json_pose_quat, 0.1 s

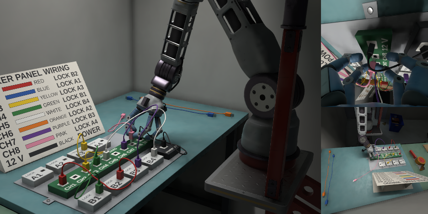R 734 30 43, 22 48 -85, -98 14 -17, 46, tips 18 -30 130, 18 32 130, -18 7 142, -18 -19 147. Base. Camera 50 986 533, 50 -81 -31, -85 -53 1
{"arm": {"position": [0.734, 0.030, 0.043], "rotation": [0.250, -0.647, 0.712, 0.107], "gripper": 0.046, "thumb": [0.018, -0.030, 0.130], "index": [0.018, 0.032, 0.130], "middle": [-0.018, 0.007, 0.142], "ring": [-0.018, -0.019, 0.147]}, "base": [0.000, 0.000, 0.000]}

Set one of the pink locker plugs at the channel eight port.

{"arm": {"position": [0.734, 0.030, 0.036], "rotation": [0.251, -0.646, 0.713, 0.106], "middle": [-0.018, -0.004, 0.137], "ring": [-0.018, -0.004, 0.141]}}
